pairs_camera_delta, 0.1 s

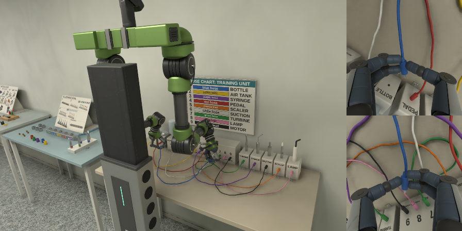R 243 291 1515, 8 94 34, -49 -26 83, 7, tips 0 -12 129, 12 12 130, -12 13 130. L -91 239 1746, 34 90 28, -92 25 31, 6, tips 0 11 128, 12 -13 130, -12 -12 131. Base. Camera 866, -8 -94 -33

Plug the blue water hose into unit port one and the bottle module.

R: position x=-39 y=-10 z=+42 rotation rx=+0.7 ry=-7.9 rz=-1.9 grip=-7 thumb thumb_x=+0 thumb_y=+5 thumb_z=-3 index index_x=+0 index_y=-4 index_z=-2 middle middle_x=+0 middle_y=-5 middle_z=-2 | L: position x=+6 y=-3 z=+8 rotation rx=+0.3 ry=+6.7 rz=+0.7 grip=-6 thumb thumb_x=+0 thumb_y=-6 thumb_z=-3 index index_x=+0 index_y=+3 index_z=-2 middle middle_x=+0 middle_y=+7 middle_z=-3 | base forward=+0 left=+0 turn_left=+0.0
